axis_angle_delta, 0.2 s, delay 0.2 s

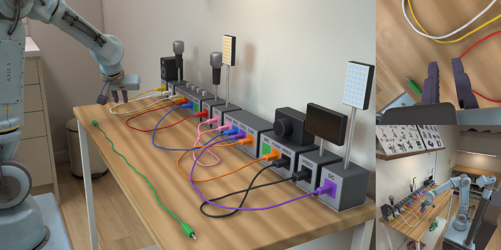R 416 248 874, 24 43 -87, 88 -47 1, 18. Base. Camera 90 -912 1211, 42 84 -34, 90 -44 -1

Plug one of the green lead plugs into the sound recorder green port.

position: -7.0 -1.7 -1.1; rotation: -0.02 0.03 1.00 22.9
base: 0.0 0.0 0.0
